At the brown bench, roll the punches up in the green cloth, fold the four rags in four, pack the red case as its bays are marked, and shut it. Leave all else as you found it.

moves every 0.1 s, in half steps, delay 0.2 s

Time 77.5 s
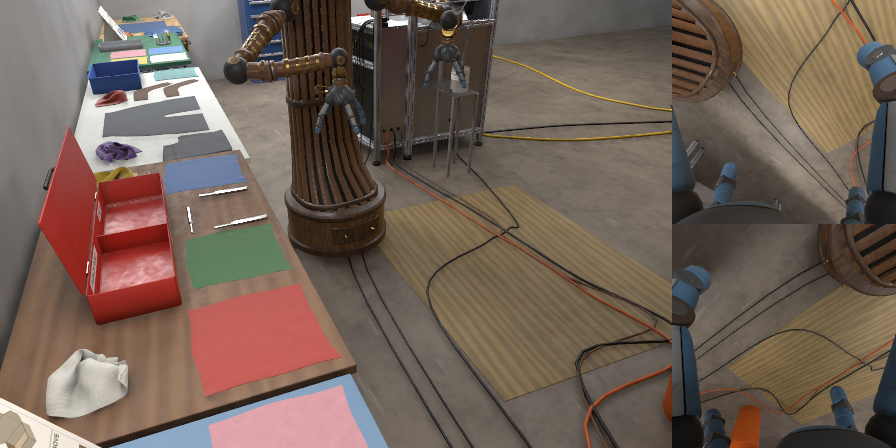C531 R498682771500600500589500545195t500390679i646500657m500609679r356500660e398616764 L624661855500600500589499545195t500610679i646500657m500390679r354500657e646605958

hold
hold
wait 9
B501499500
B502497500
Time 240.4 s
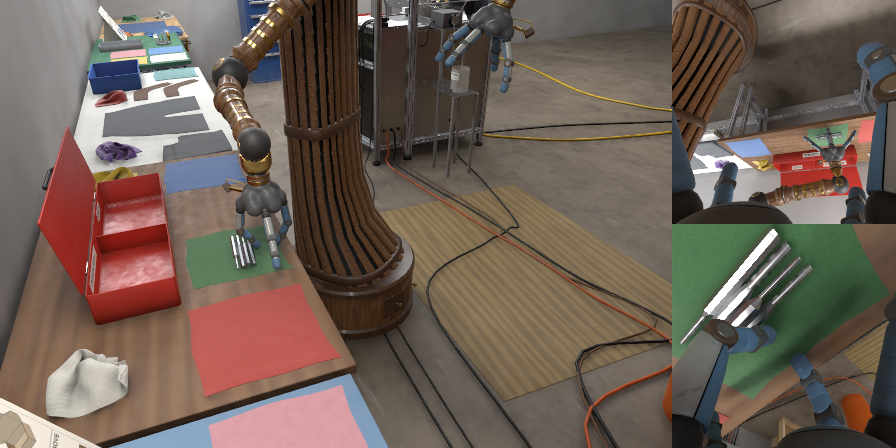C531 R446681538500600500595500531031t500474679i644500660m500525679r354500658e415592636 L592588611466594499570525433195t500610679i646500657m500390679r354500657e643532713

hold
R499500502
hold
Rt500499500
Rt500502500i502500498m500498500
Rt500504498i501500499m500494497r501500501
R497500501t500509496i498500502m500487494r506500505
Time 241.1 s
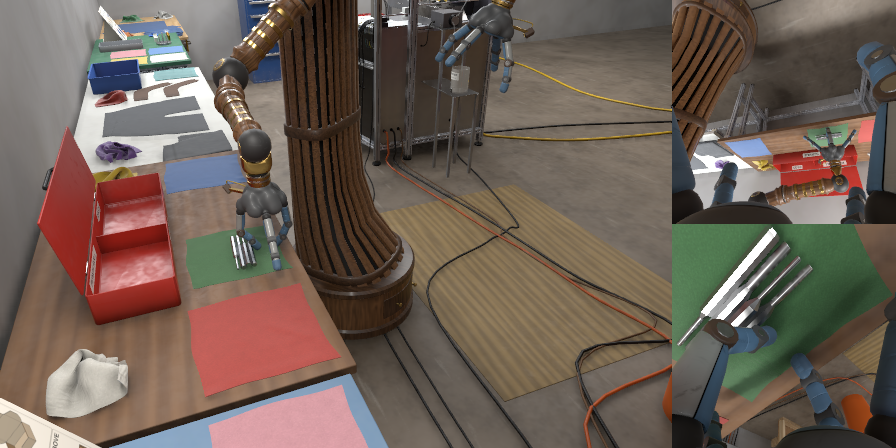C531 R446682538500600500595500531031t500475679i644500660m500525679r354500658e415592636 L592588611466594499570525433195t500610679i646500657m500390679r354500657e643532713

Rt500513493i495500504m500481490r508500506
R496496500i492500506r508500506
R495496502t500506497i492500506r508500506
Rt500493507i510500491m500511509r492500494
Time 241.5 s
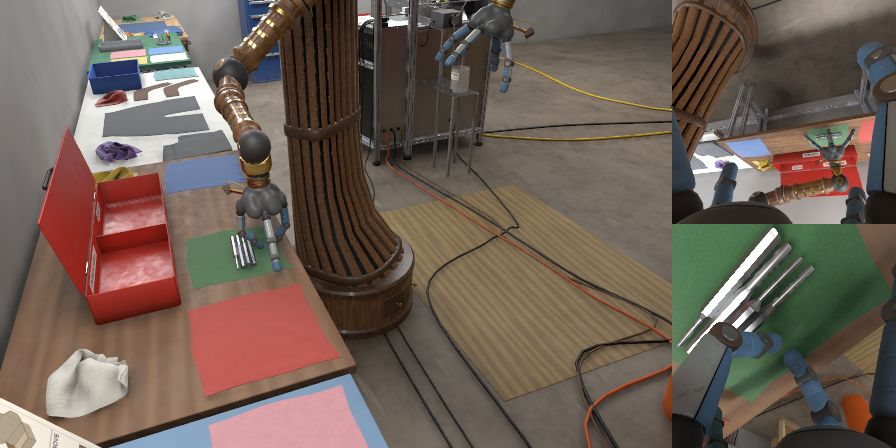C531 R446682537500600500595500531004t500486673i638500664m500510671r361500663e415592636 L592589611466594499570525433195t500610679i646500657m500390679r354500657e643532713

Rm500512510
R499498502t500492505m500512507r492500493
Rt500505498i507500494m500494498r501500501
Rt500510496i499500500m500486493r508500506
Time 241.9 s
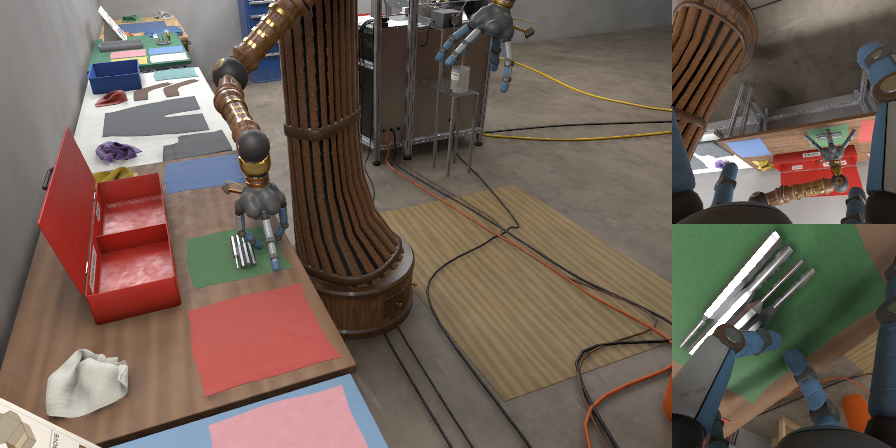C531 R445682537500600500595500531014t500483678i639500664m500516678r355500659e415592636 L592588611466594499570525433195t500610679i646500657m500390679r354500657e643532713

Rt500508497i495500504m500489495
Rt500495503i505500496m500507504r497500497
Ri507500494
R499496504t500491503m500512504
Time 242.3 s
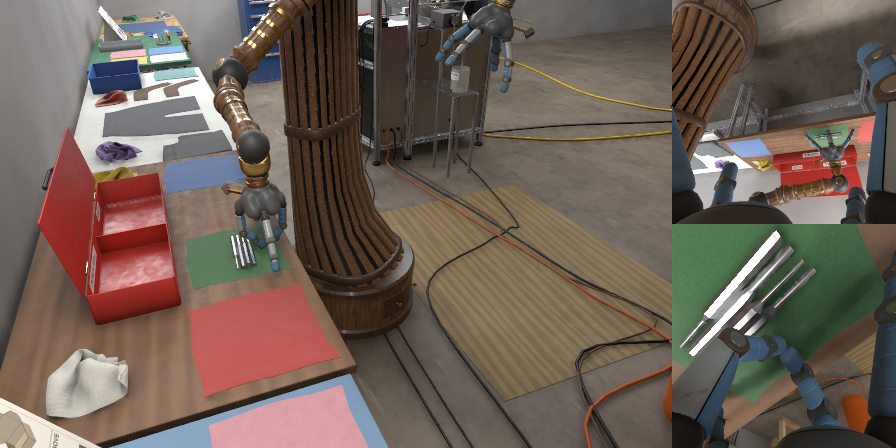C531 R445682537500600500595500531000t500489675i635500667m500507674r362500664e415592636 L592589611466594499570525433195t500610679i646500657m500390679r354500657e643532713

R499494504t500493501i505500496m500507501
R501494503t500493501i508500493m500507501
R501492503t500494500m500506500
R501492503i504500496m500505500
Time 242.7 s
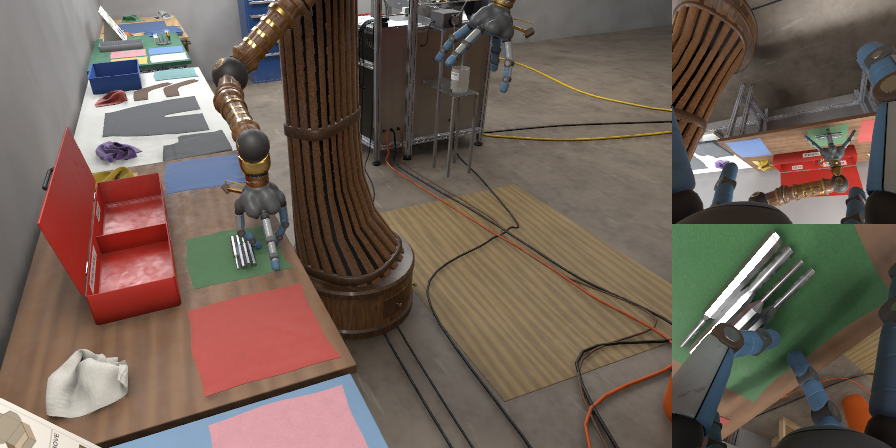C531 R445681538500600500595500531021t500479679i640500663m500520678r355500658e415592636 L593588611466594499570525433195t500610679i646500657m500390679r354500657e643532713

R501492503t500496500m500505500
Ri501500499
Ri504500496
R499496504
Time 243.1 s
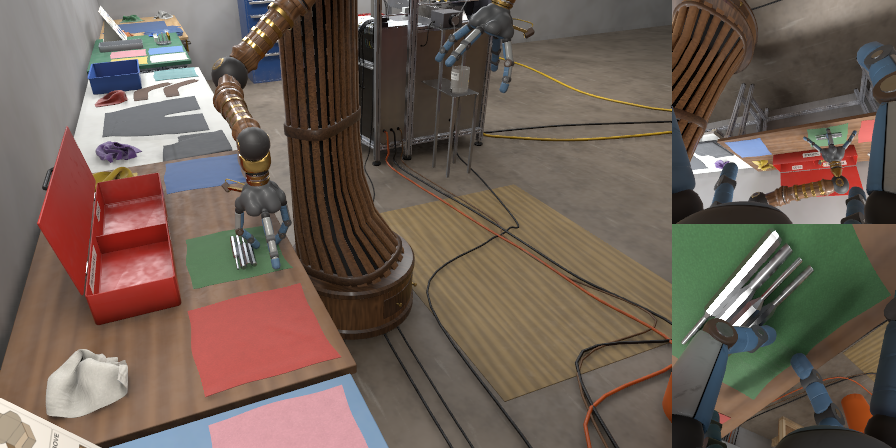C531 R445680537500600500595500531033t500473679i643500660m500526679r355500658e415591636 L592588611466594499570525433195t500610679i646500657m500390679r354500657e643532713

Ri503500497
Ri503500497
R501500503
R501502503
R499504502i504500496
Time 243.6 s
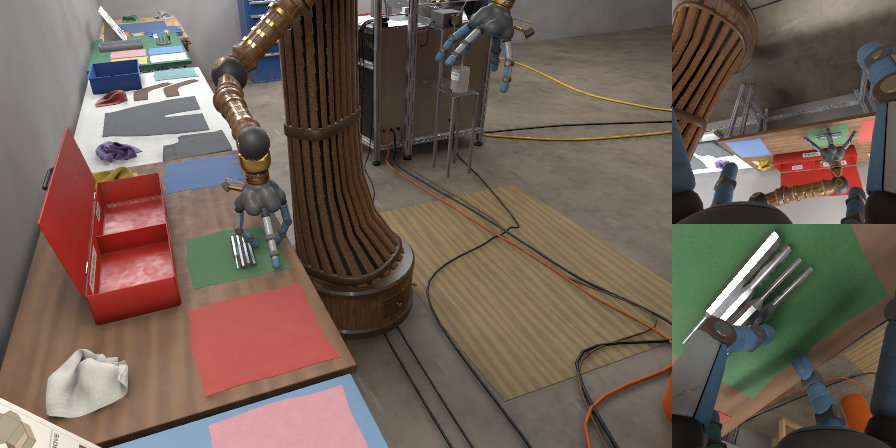C531 R445680538500600500595500531035t500472679i644500660m500527679r355500658e415591636 L592588611466594499570525433195t500610679i646500657m500390679r354500657e643532713

R499504502
R499504504
R499504504
hold
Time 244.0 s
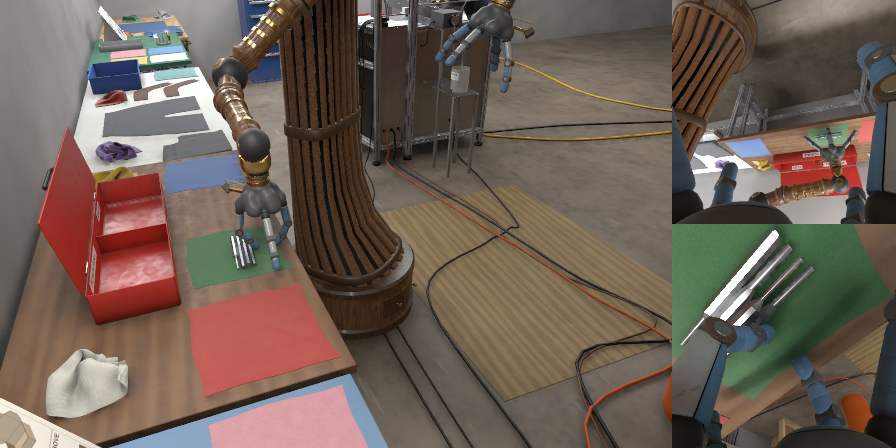C531 R445681537500600500595500531035t500472679i644500660m500527679r355500658e415592636 L592588611466594499570525433195t500610679i646500657m500390679r354500657e643532713

hold
hold
Rm499501500
Rt500501500i502500498m500499500
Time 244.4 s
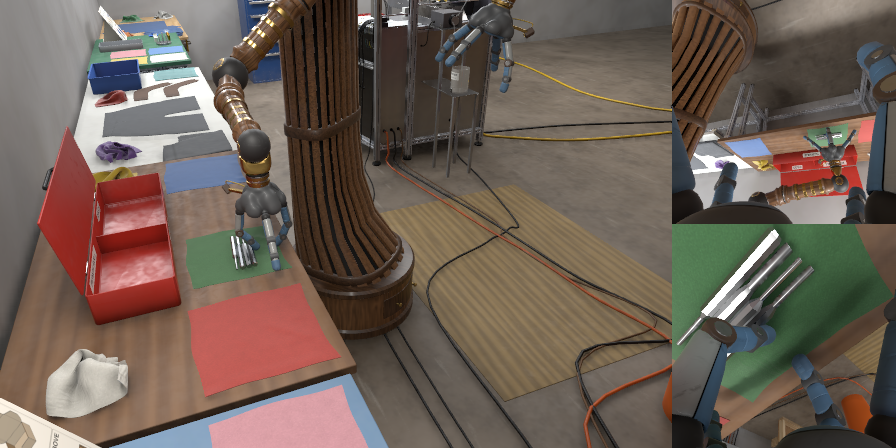C531 R445682538500600500595500531034t500473679i644500660m500527679r355500658e415592636 L593588611466594499570525433195t500610679i646500657m500390679r354500657e643532713

R499502502t500504498i500500499m500494497r503500503
R497502501t500504498i496500503m500492497r507500506
Ri494500504r508500506
R499500504i496500503r508500506
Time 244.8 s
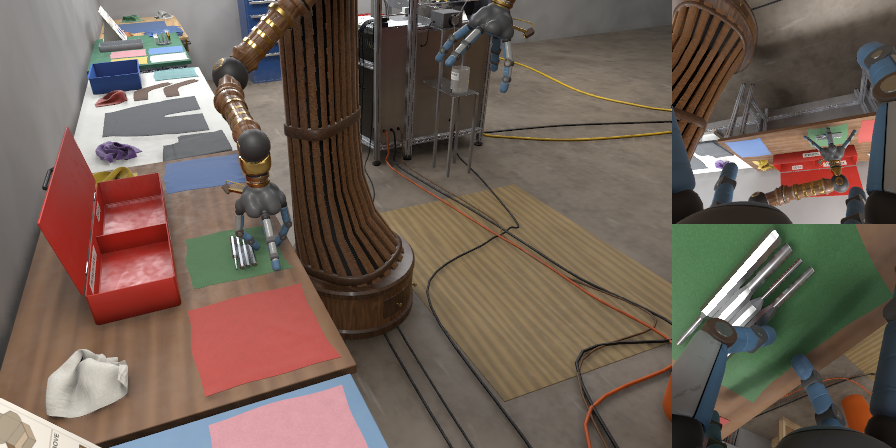C531 R445682537500600500595500531031t500475678i642500661m500526678r355500658e415592636 L592589611466594499570525433195t500610679i646500657m500390679r354500657e643532713

Rt500502500i498500501r508500506
Rr508500505
Ri502500499r508500505
Rm500499500r508500505
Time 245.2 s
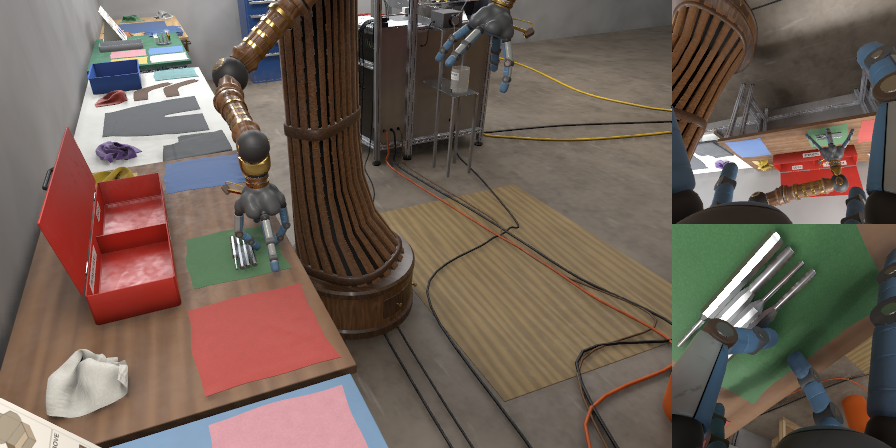C531 R445682537500600500595500531023t500477677i631500670m500519676r365500666e415592636 L592588611466594499570525433195t500610679i646500657m500390679r354500657e643532713

R499500502t500502499i504500497r507500504
Rr507500504
R499502502m500499500
hold
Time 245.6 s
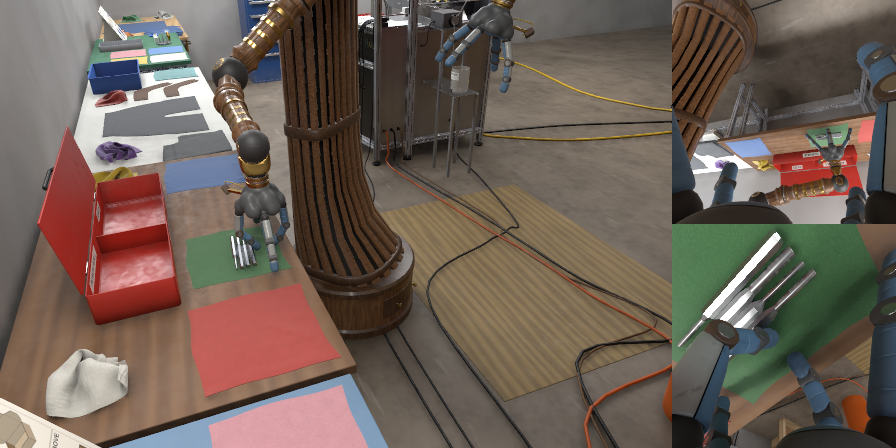C531 R445682537500600500595500531021t500478677i630500670m500519676r375500672e415592636 L592588611466594499570525433195t500610679i646500657m500390679r354500657e643532713

R499500502
hold
hold
R503496503
R505492504t500502500i505500496m500498499r499500499e505506498
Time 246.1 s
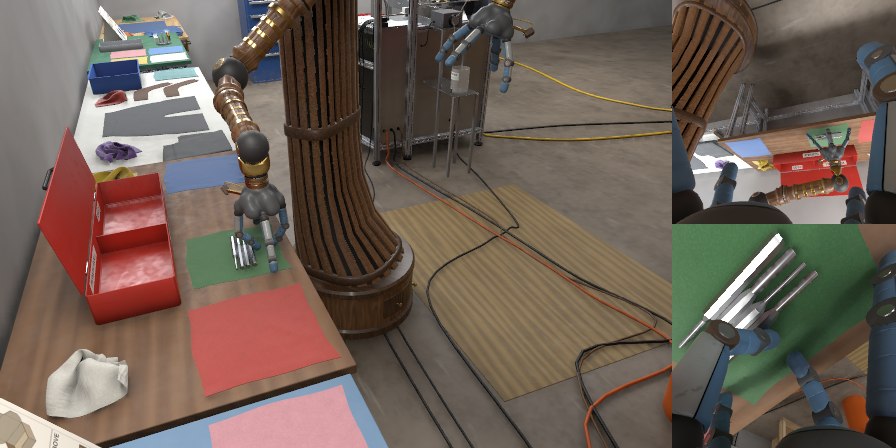C531 R444682537500600500595500531019t500479676i627500672m500518676r379500674e415592636 L592588611466594499570525433195t500610679i646500657m500390679r354500657e643532713

R506490507t500500501m500499500r493500496
R504488506t500497502i514500490m500504502r482500489
Rt500495502i513500490m500507503r480500487
R501496503t500496502i512500491m500507503r485500489
